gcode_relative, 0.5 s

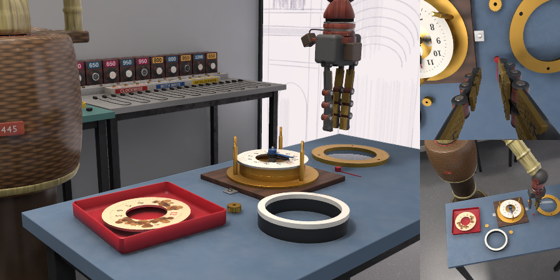R 465 632 114, 0 -1 -100, -26 97 -1, 26. Camera 1341 -67 334, -88 41 -23, 43 91 -1

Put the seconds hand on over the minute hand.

G91 G1 X1.1 Y11.6 Z-57.8
